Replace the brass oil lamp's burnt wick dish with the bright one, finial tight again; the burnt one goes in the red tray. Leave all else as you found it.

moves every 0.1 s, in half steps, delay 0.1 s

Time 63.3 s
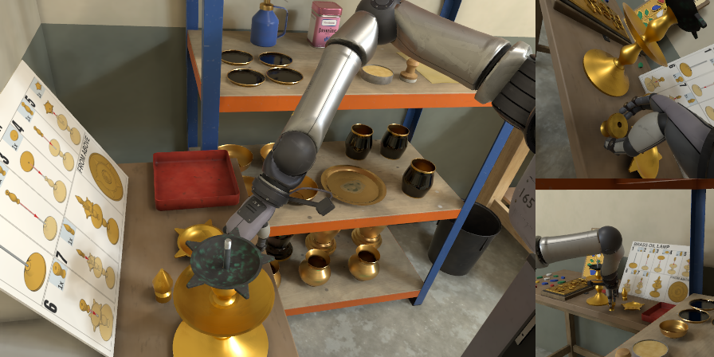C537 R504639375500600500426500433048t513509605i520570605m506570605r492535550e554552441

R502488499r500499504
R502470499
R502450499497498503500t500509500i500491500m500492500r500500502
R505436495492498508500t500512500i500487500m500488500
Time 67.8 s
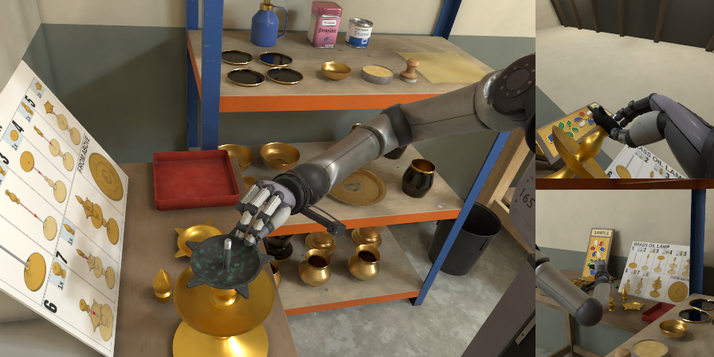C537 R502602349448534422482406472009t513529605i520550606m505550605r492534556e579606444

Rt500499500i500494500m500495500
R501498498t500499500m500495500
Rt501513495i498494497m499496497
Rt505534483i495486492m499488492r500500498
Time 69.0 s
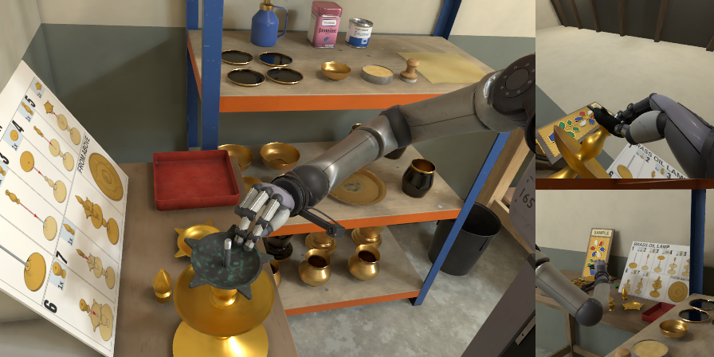C537 R502602349448534422481406472000t511536603i520543605m505545605r492534551e578606444

R501474498e492484508
R501472498e489482509
R501466498t511542464i493475483m498475481r500501498e489482509
R502460499e489480509
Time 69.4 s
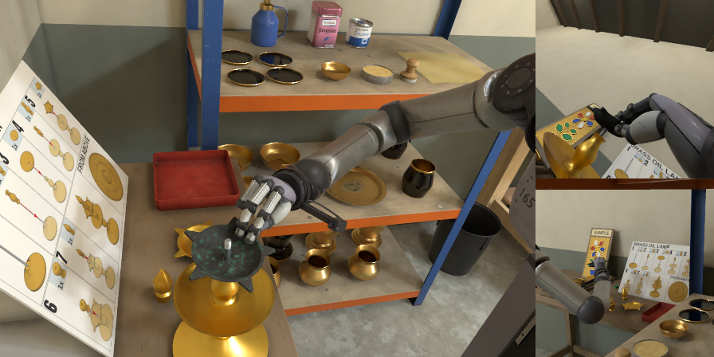C537 R502598349448534422481406472000t511536603i520543605m505545605r492534549e577604445

R502454499e489478509
R501454498e489480509
R502456499i493474483r500501499e490480508
R502466499e495488505
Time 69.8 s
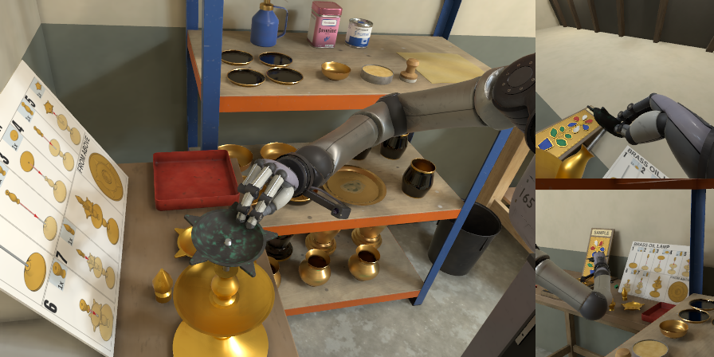C537 R502591349448534422481406472000t511536603i520543605m505545605r492535548e575601447

hold
hold
hold
hold
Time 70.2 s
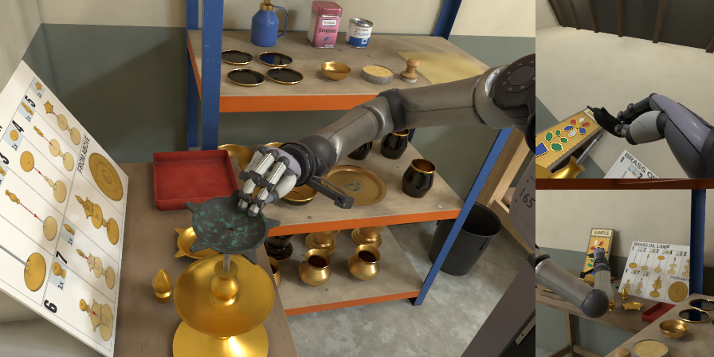C537 R502587349448534422481406471000t511536603i520543605m505545605r492536547e575599447

R496494514
R492492531500502500500e504468524
R487490555502508499500e515456537
R483490570503512497500e523448544
R480492590506520493500e532440548
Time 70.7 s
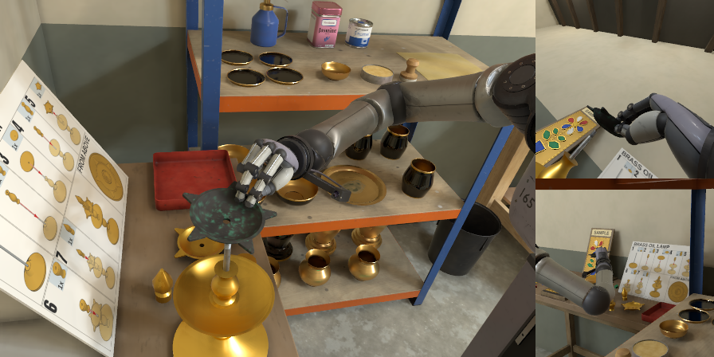C537 R501586354447534423481406471000t511536603i520543605m505545605r492536547e576595451

R476496603506526491500e540432550
R473500615509530490500e546426550
R472506619509532490500e546424544
R471514621511534489500
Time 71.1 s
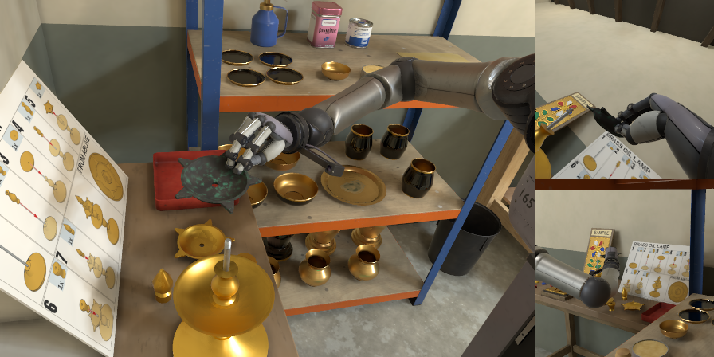C537 R497586371439540431473408471000t511536603i520543605m505545605r492536547e582584459

R472522619511534489500t512542465m498475480r500501500
R472532617509534488500
R473542613509532488500
R472552609508530488500
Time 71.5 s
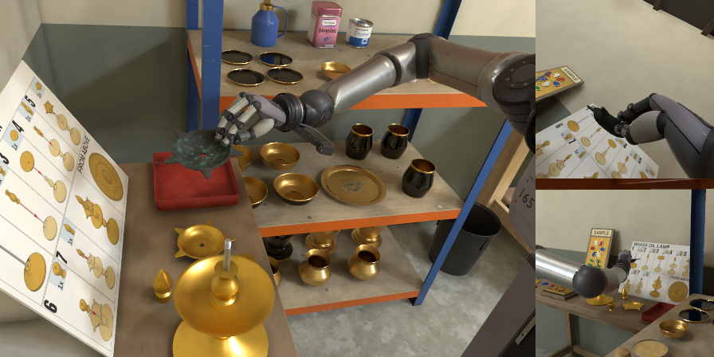C537 R491590392430548447461412472000t512536603i520543605m505545605r492536547e589574464

R473560605508528488500
R474568601508526488500
R476576597508524488500
R477580593506524485500
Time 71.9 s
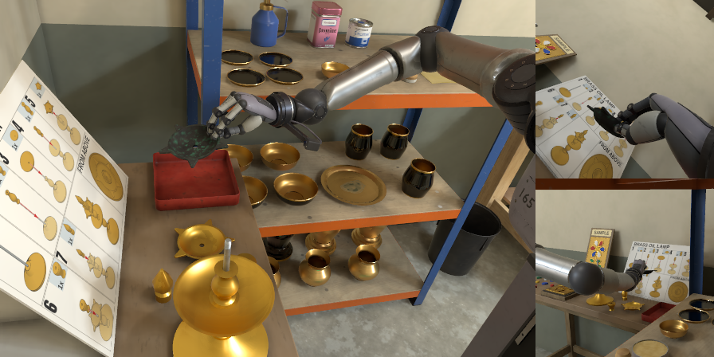C537 R486600410426555461450417476000t512536603i520543605m505545605r492537547e592571465

R477582591506524485500
R478580587506522487500
R480574580507520489500
R485558562505516491500e491524494
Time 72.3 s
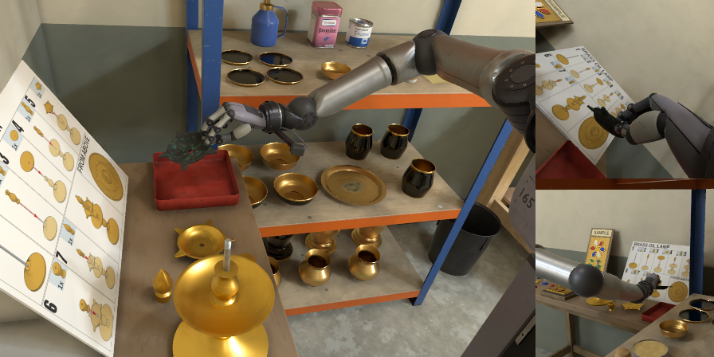C537 R482614427427563473440422480000t512536603i520543605m505545605r492537547e591573465

R488540544504512493500e495520495
R493522525
hold
Rt511542466i493474482m498474479
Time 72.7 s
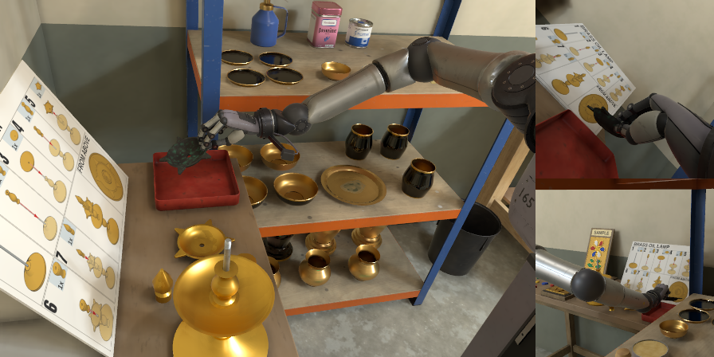C537 R480623436428567480436425483000t512536603i520543605m505545605r492537547e590577464

R502498499500502500500
hold
hold
hold
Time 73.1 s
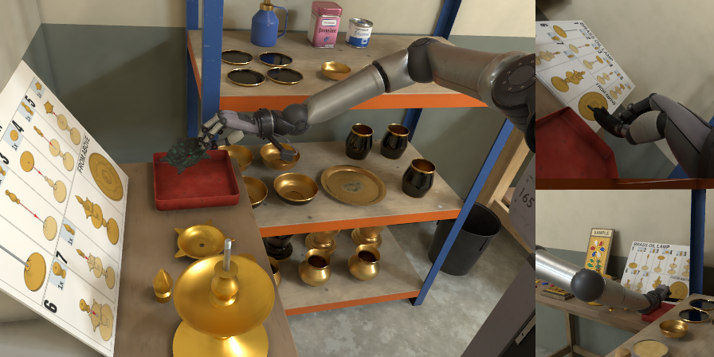C537 R480623437428567481435426484000t512536603i520543605m505545605r492537547e590577464

hold
R501502496501500498500
R501508496502500492500
R499520498504500485500
R499532498509500475500
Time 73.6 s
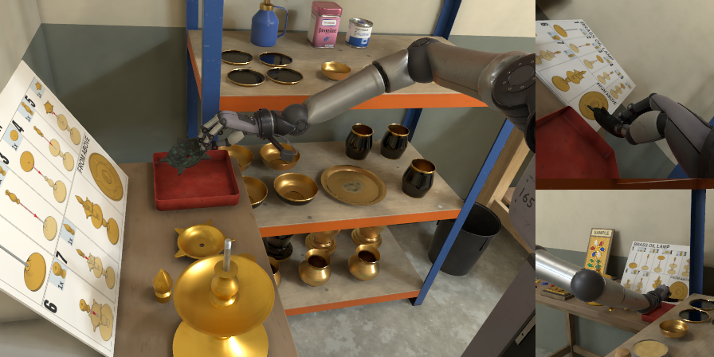C537 R480624436429568481434427483000t512536603i520543605m505545605r492537547e590577464

R498546499511500468500
R498552499510500463500
R499548498509500467500
R500540494507498473500
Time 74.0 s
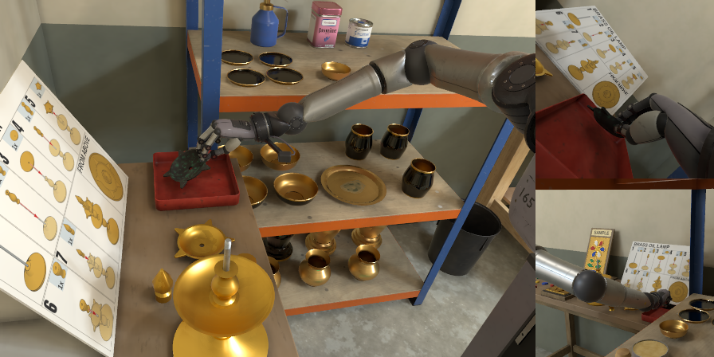C537 R480632437442580485423440480000t512536603i520543605m505545605r492537547e588578463

R499534496506500479500e475492493
R499532496505500481500e469480493
R499530498504500485500
R500528500506500487500t509537476i495481488m498481486
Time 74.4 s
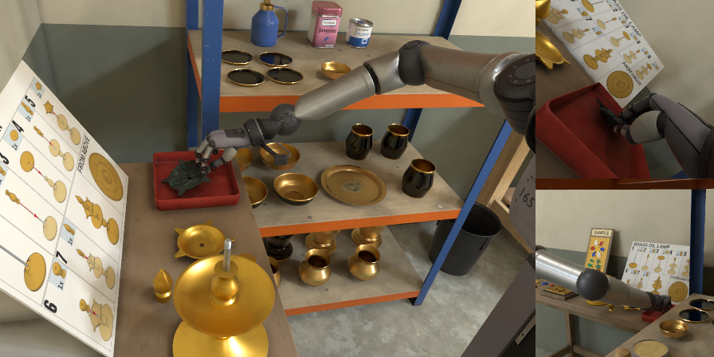C537 R480639436454588487415452478000t512534604i519542604m505543604r492537547e584578462

R502522501503502490500t502515494i498493497m500494496
R499512502t499501499i500501500m500502500
Rt499500499i500503501m500504501
Rt499499499i501504500m499505501
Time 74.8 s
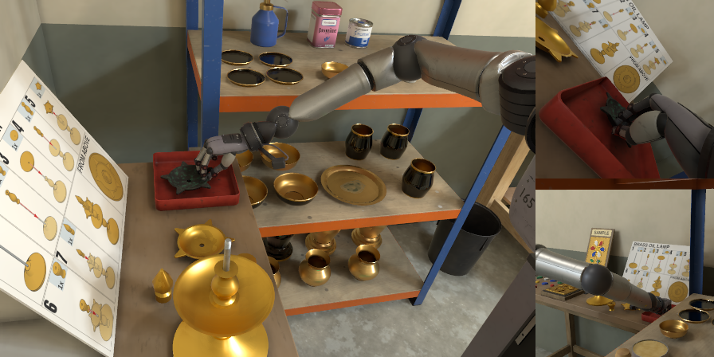C537 R480642436459590489412457477000t512531605i519542604m506542603r492537547e581575461

Rt500498499i500505500m500505501
Rt500495500i500508500m500507501r500499504
Rt500494500r500497505
Rt501494501m500504501r500498505
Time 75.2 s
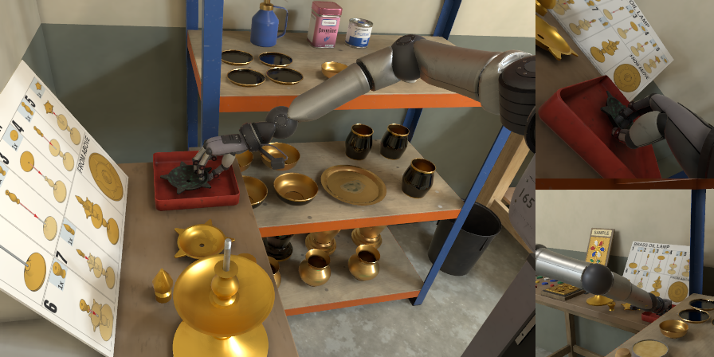C537 R480643437459591489412458478007t512529604i519548604m505549604r492536547e580575461

Rt501494501i501502501m500502501r500499505
R507486498
R515470500i500501500m500501500r500500503
R522450502t500496501
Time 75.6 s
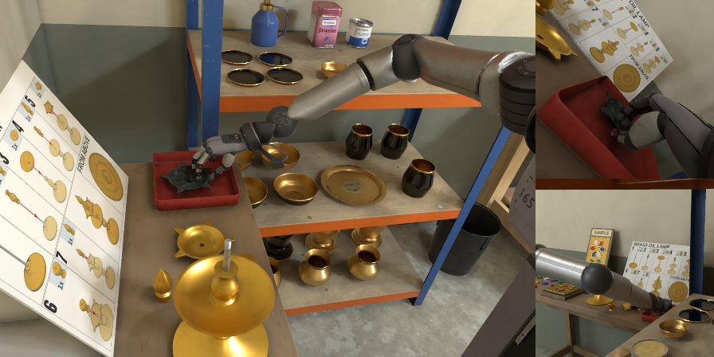C537 R480642437459591489412458478015t513525604i520553605m505553605r492534554e580575461

R528438504t500501500
R532438490500494500500t500503500
R533442472499488502500
R531458440499476502500
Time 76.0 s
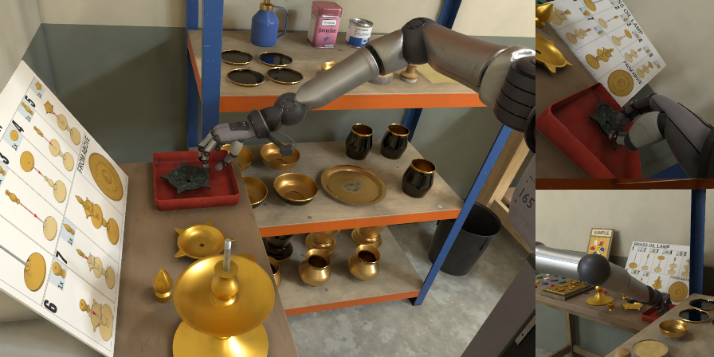C537 R484633437459590489413457477018t513523605i520554605m505553605r492534555e584566463

R530472413499468502500
R528488396499462502500
R526500389497458503500
R526510389497458503500
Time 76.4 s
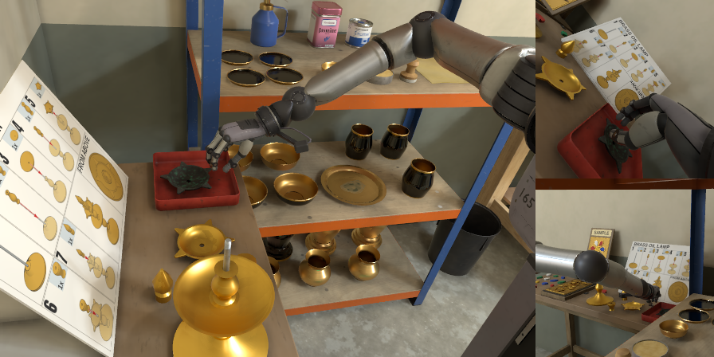C537 R489628425460590482418456463016t513525605i520554605m505553605r492534555e587565464

R527520387497456503500
R523522394497460503500
R517522415497468503500
R511514445497480503500
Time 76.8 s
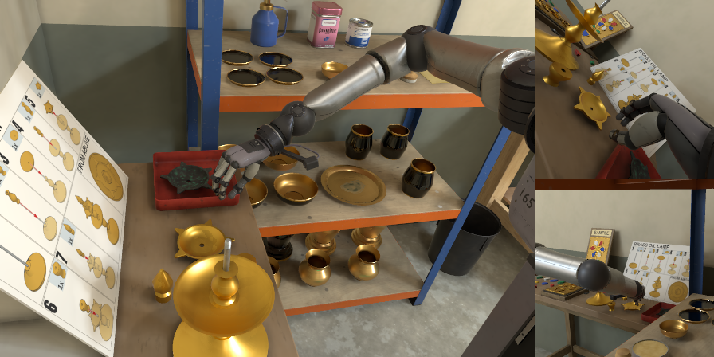C537 R493631406464589472430455445016t513525605i520554605m505553605r492534555e584572463

R508508471
hold
hold
R501498496
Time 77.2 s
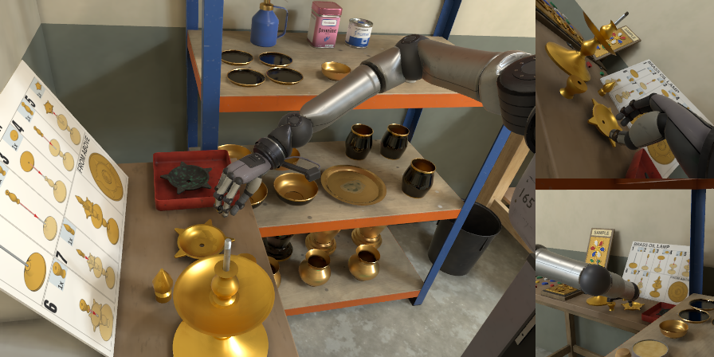C537 R495633400466588468436453440016t513525605i520554605m505553605r492534555e583576462

hold
hold
R495512495
R491524489
R487534486502500499500
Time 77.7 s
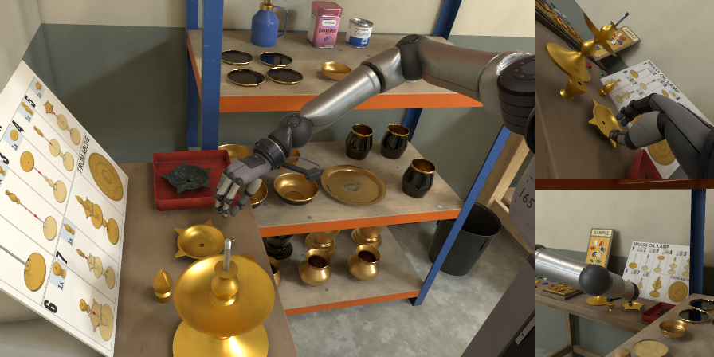C537 R495634399466588468436453440016t513525605i520554605m505553605r492534555e582576461

R485536486
R487534486
R489530487t500504500i500497500m500496500
R491526489t500505500i500496500m500495500
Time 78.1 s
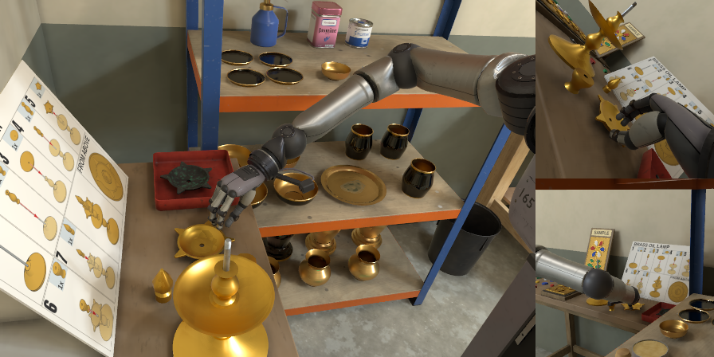C537 R492640397466589468436454439016t513525605i520554605m505553605r492534555e579580459

R492524490
R494516492t500505500i500496500m500495500
Rt499505500i500496500m500495500
Ri500496500m500495500
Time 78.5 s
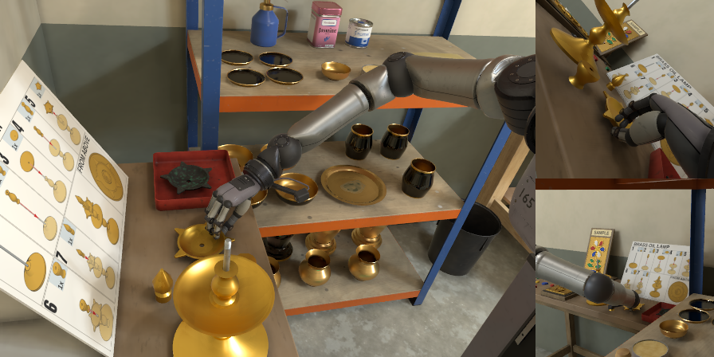C537 R491644395466589468435454439005t513531604i520550605m505548605r492534555e577584457

Rt499497500i500496500m500500499
Ri500495500m500500499
Rt501510496i499496498m500494497
Rt504531484i497487493m499484492r500500498
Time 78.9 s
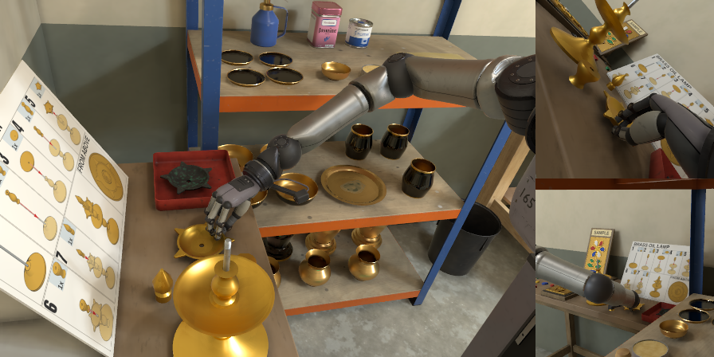C537 R491644395466589468435454439002t513532604i520546606m505547605r492534555e577584457

Rt507544468i495479487m498477486
Rt509546461i495477485m497475482r500500497
R500504500500500500500
Ri495478486r500500498
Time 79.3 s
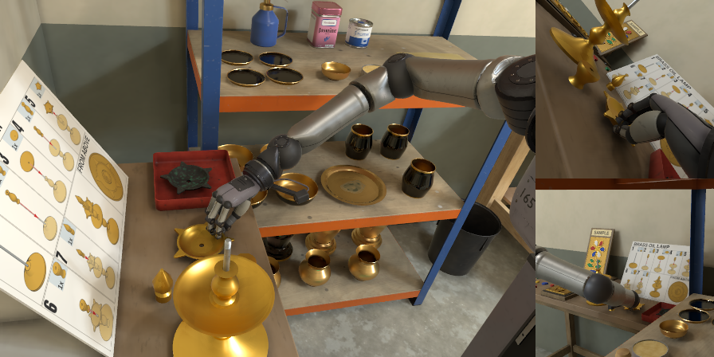C537 R491644395465588468436453439000t513534604i519544604m505544604r492534553e577584457

Rr500500498
R501504498r500500498
R501494498500500500500
R501480498495500505500r500500498
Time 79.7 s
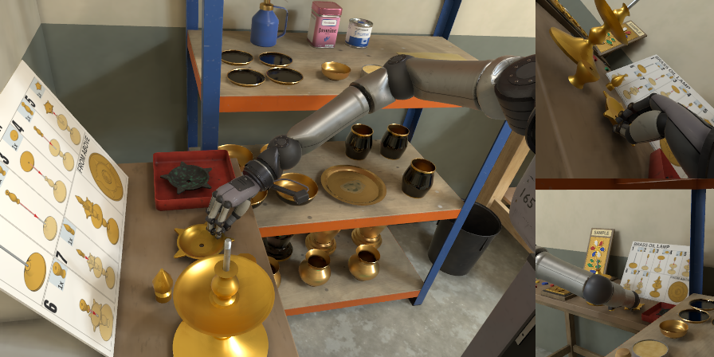C537 R491644395465588468436452440000t514534604i519543604m505544604r492534551e578585457

R502462499489498509500
R504446501486498515500
R502432501485498517500t508544462r500501498
R502424499483496516500
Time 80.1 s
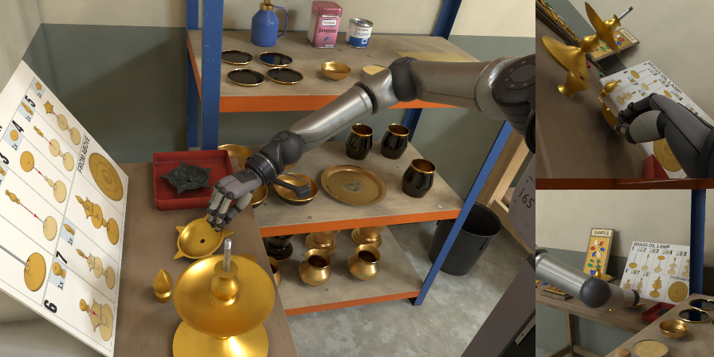C537 R491637395460584462439445442000t515537603i520545605m505544604r492534549e581586458

R502408494481492518500t506541465i494474484
R502390492481488518500t505540466i494473483m497475481r500501499
R503374490478484519500e508464515
R503366488478482519500e503460513
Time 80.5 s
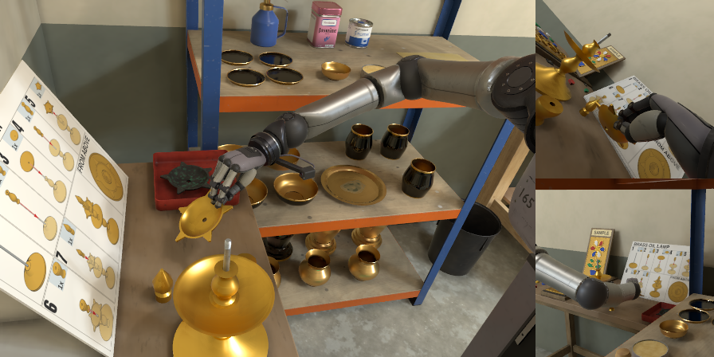C537 R491621394455575452448434446000t516539602i520547605m505544605r492536547e585585460

R504364485476480520500e495460509
R506366479476480520500t504539467i494472482m497475480e494466507
R509376461476480520500
R514390435474478518500
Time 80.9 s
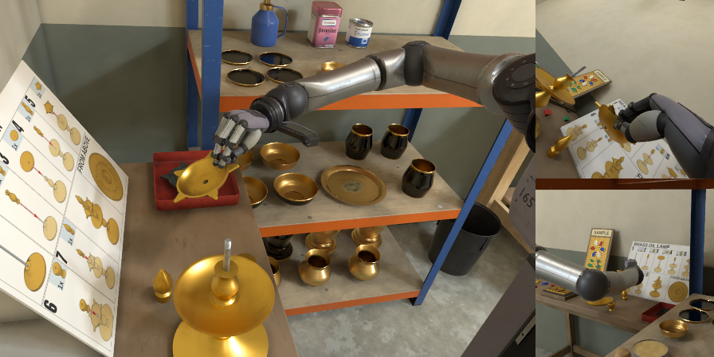C537 R491598391453562437462422451000t516539602i519547605m505544605r492536547e585578462

R518416410475478516500
R522446388475478514500
R526472374478480513500t504539468
R528488367480482511500
